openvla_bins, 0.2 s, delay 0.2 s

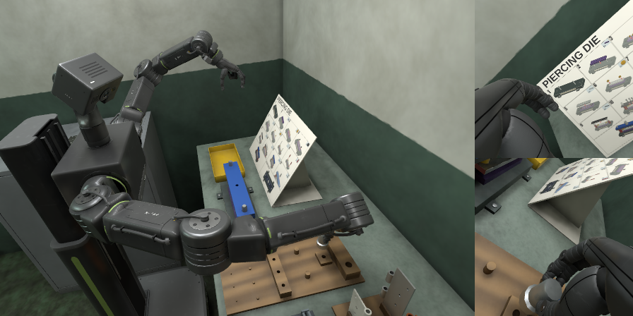R 232 208 724, 9 84 53, -3 -53 85, 18, tips 13 25 104, 21 55 105, 5 55 105, -8 36 47, -18 35 43. L -19 -291 1096, 9 84 54, -98 17 -11, 65, tips 13 0 104, 20 -78 105, 5 -78 105, -8 -34 56, -18 -33 50. Base. Camera 680, -9 -84 -54

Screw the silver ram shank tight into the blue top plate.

105 112 143 126 104 111 11 128 128 128 128 128 128 128 128 128 128 128 128 128 128 128 128 128 128 128 128 128 206 128 128 128 128 128 128 128 128 128 128 128 128 128 128 128 128 128 128
